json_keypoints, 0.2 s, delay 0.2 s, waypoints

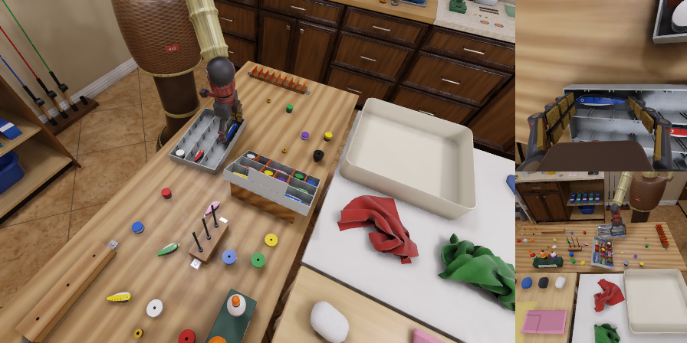R 696 87 28, -12 12 -99, 69 -70 -17, 108. Base. Camera 1355 -143 707, -52 29 -81, 43 90 5
{"arm": {"points": [711.0, 72.9, 146.0, 651.8, 132.2, 38.8, 740.4, 42.1, 16.7]}, "base": [0.0, 0.0, 0.000]}

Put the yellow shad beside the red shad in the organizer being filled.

{"arm": {"points": [711.1, 72.7, 165.9, 651.8, 132.3, 58.9, 740.4, 42.1, 36.6]}}
